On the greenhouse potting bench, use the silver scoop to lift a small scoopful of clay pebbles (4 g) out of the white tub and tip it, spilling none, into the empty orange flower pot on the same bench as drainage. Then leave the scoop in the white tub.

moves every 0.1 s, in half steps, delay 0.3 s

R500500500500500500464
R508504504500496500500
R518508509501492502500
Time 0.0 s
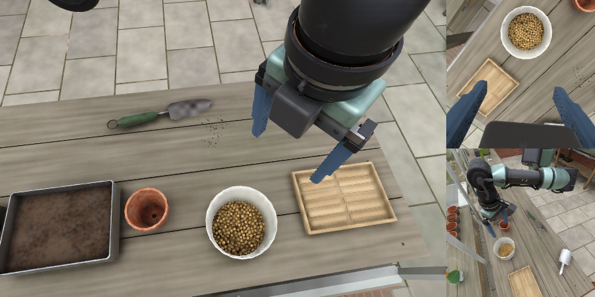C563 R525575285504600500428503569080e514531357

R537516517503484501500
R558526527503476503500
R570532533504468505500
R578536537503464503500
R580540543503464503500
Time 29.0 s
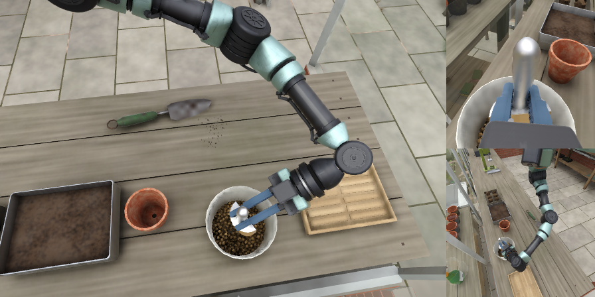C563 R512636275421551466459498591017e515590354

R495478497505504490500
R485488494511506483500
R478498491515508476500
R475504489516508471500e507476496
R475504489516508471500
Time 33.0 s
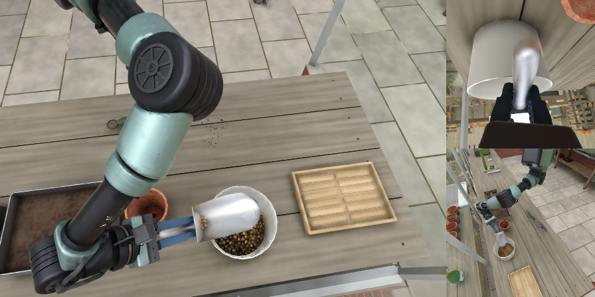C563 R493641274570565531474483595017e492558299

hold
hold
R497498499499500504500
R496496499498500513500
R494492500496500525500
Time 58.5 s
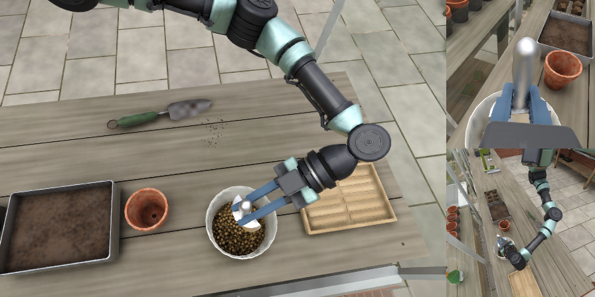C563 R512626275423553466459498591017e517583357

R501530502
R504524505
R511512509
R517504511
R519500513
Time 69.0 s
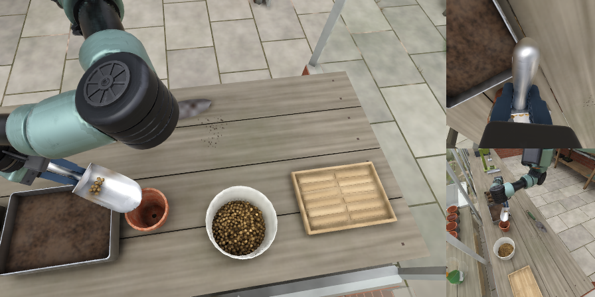C563 R428640299531595507538481591017e480559291

hold
hold
hold
hold
hold
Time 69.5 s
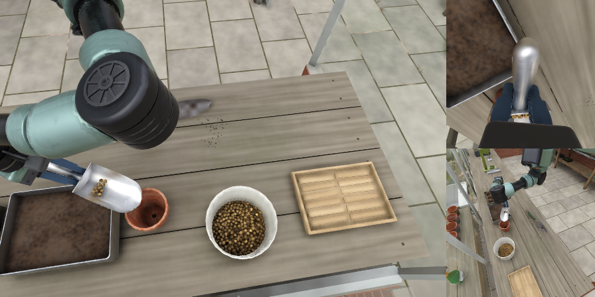C563 R428640299531595507538481591017e480559291

hold
hold
hold
hold
hold
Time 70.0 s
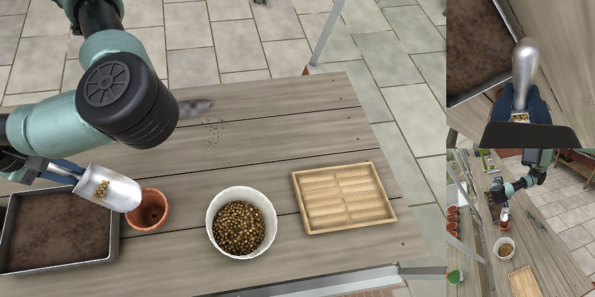C563 R428640299531595507538481591017e480559291

hold
hold
hold
hold
hold
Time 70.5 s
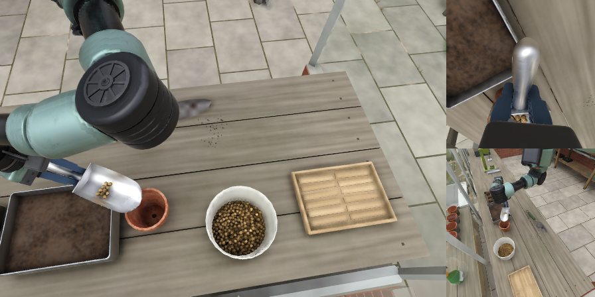C563 R428640299531595507538481591017e480559291

hold
hold
R501496497502500506500
R503492495504500513500
R506488494507498521500
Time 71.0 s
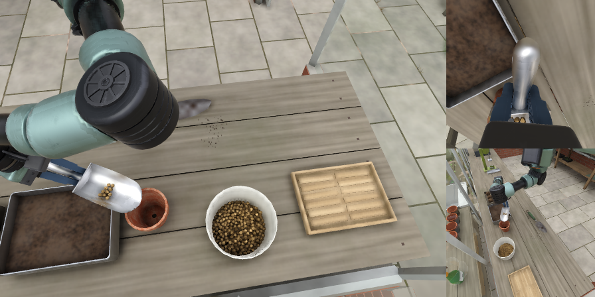C563 R428640299531595507538481591017e480559291

R508486491510496528500
R509482489510494530500
R511480488508492531500
R512480485508488531500
R513478481508486531500
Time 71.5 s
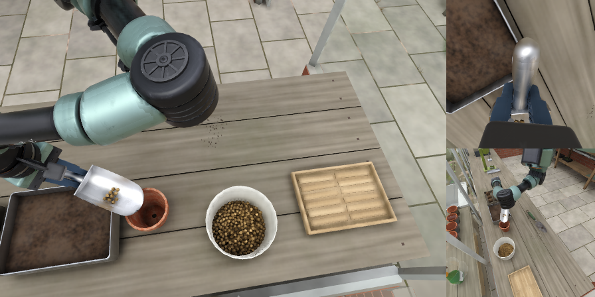C563 R429637297513598513539483590017e492559299

R514474480506486532500
R516474480506486530500
R516474480506484530500
R516474480506484530500
R520478483504484530500
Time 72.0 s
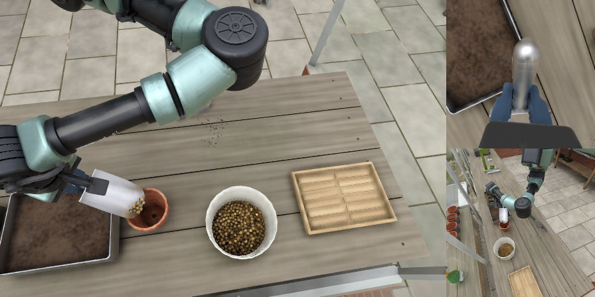C563 R433631292480596520533487593017e508564317

R523482486502484531500
R526486489500484530500
R528488490499484528500e509546564
R530488490500484530500
R531488492500484530500
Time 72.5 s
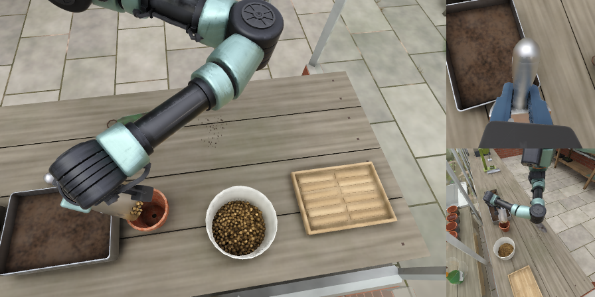C563 R438625287450585518521492597017e516572334

R531488492500482530500
R530488490500482530500
R531488492497484528500
R530490496497484528500
R530496502495484529500
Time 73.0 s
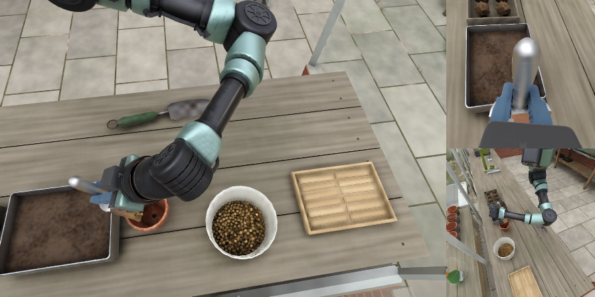C563 R447621284425566507506497600017e516584351

R530502509491486529500
R531504511489484529500
R531504511491484529500
R533504510491486529500
R534504512491486529500
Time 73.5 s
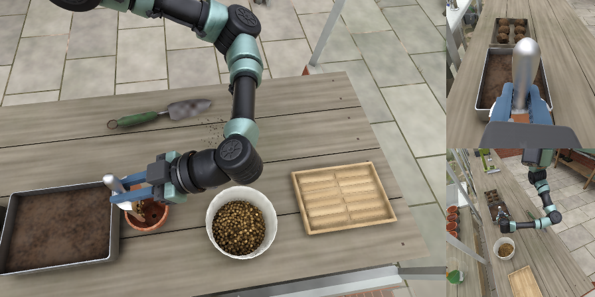C563 R456620285410542491491503600017e512596364

R534504512491484529500
R531502511490484527500
R527502510491488522500
R522500507493492517500
hold
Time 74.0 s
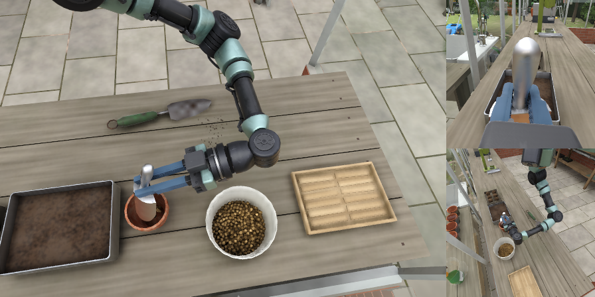C563 R465621288405514473474507596017e502607375

R497496497502498499500
R482494491508500487500
R475492487512500479500
R471490484513500477500e518478502
R469490483514498474500
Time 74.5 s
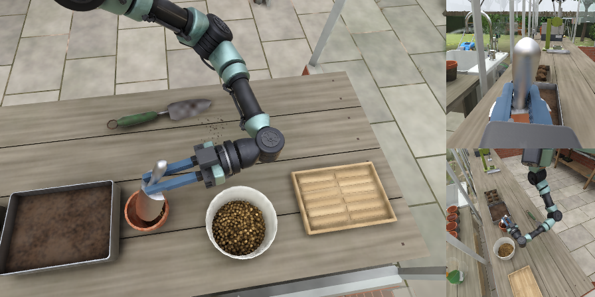C563 R468621288406506467468508594017e498611378

R468490481514500472500
R469490483514500474500
R469488483514500474500
R471488484513500475500
R479492488510500480500
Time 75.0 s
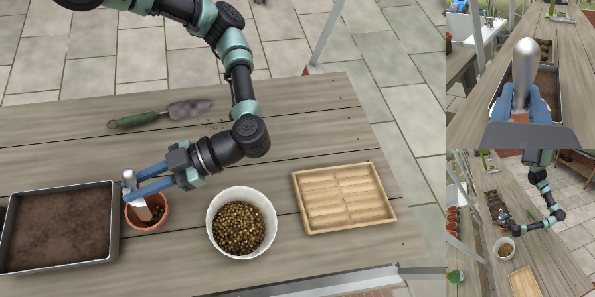C563 R459618284411534471470503595017e504603378

R485494492506498487500
R492496496503498495500
hold
hold
R497492499503502497500
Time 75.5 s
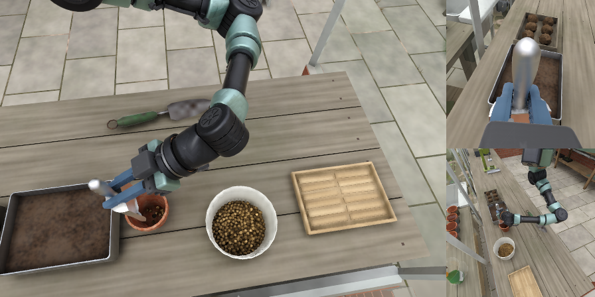C563 R453616281419552474469499595017e512592372

R497482499504506494500
R504474499507510489500
R513470496508510487500
R536474494507510489500
R559482495507508489500
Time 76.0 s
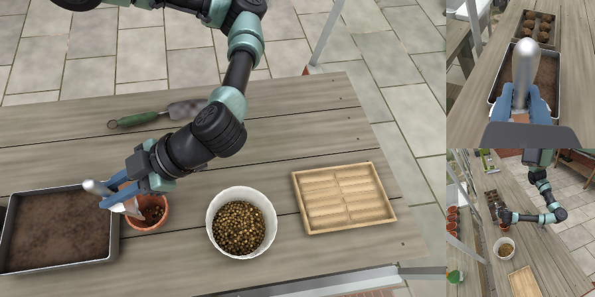C563 R453613280420556478472498596017e514589369

R578490495505508490500
R589496493505508490500e506478481
R592502492505508490500
R592504490503508490500
R594506489503508490500
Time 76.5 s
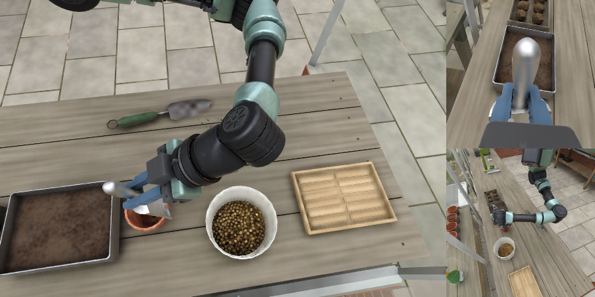C563 R468608279425566489480494598017e518578361

R591510488505508490500
R585512488504506488500
R575512489502506489500
R554508492502506493500
R534506495
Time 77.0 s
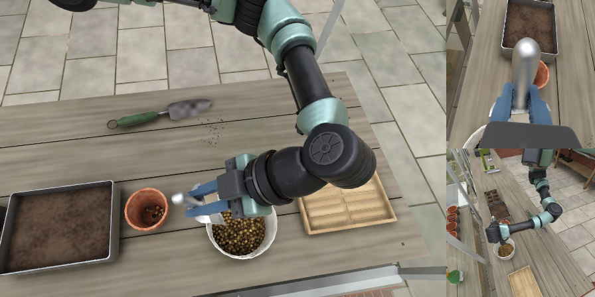C563 R493610276431572497487491599017e519571352

R516504499501502497500
hold
R500500500
hold
R500502500
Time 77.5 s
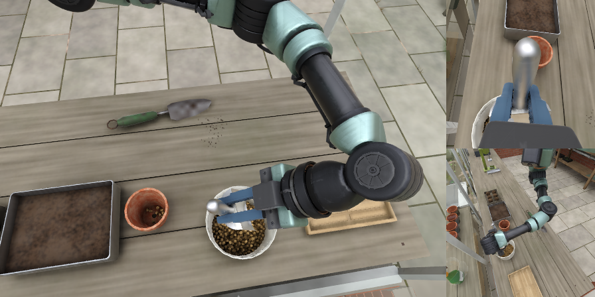C563 R504611274434575501490490599017e519568344

R497512499499498498500
R496528499499498496500
R493552498498496494500
R490572495499494492500
R488578496499494492500
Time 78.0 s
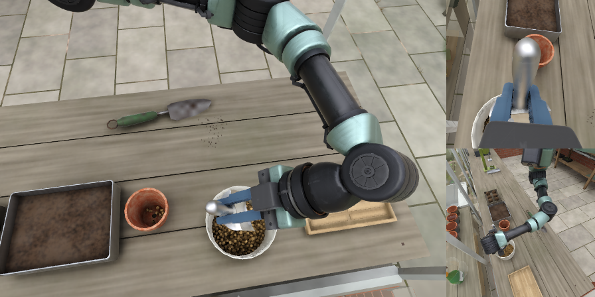C563 R504613274435576500489491599017e519568344

R488572496497496492500
R489556498500496494500
R491540499501498496500
R495528497501500496500
R494524496501500496500
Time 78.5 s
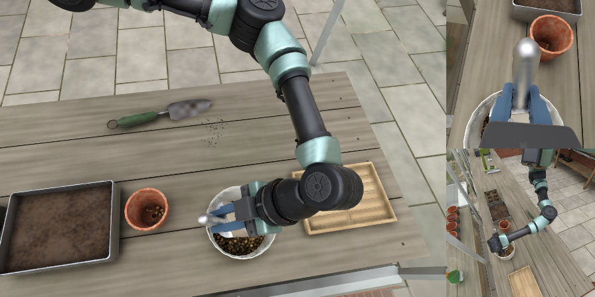C563 R501633273440580497485493599017e518576348

R492520496501500496500
R493518498
R496514499501500497500
R498508501
hold
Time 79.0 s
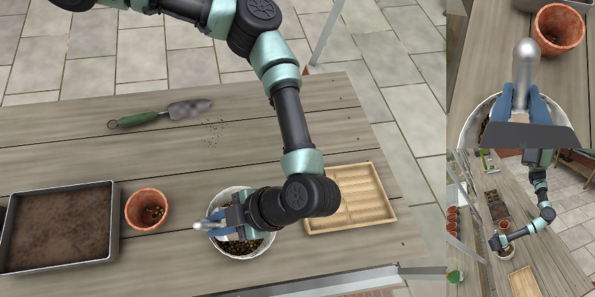C563 R499640272444583497484493598017e518579347

hold
R500500500
hold
hold
R500500500500500500529
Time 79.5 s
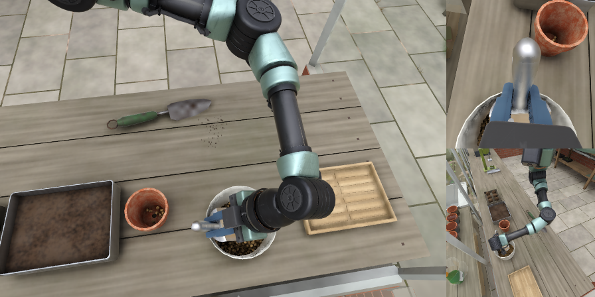C563 R498642272444583497484492598017e517580347

hold
hold
hold
hold
hold
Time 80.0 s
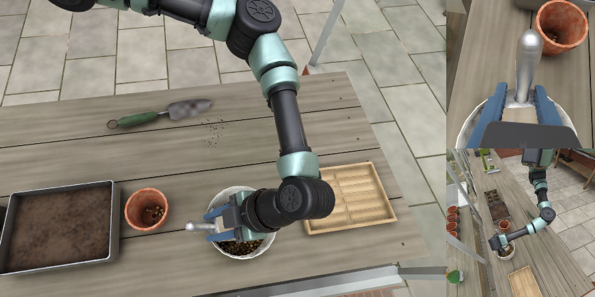C563 R498642272444583497484493598039e517580347

R502498499
R509492501
R518480504
R533464510
R544450512500500500534
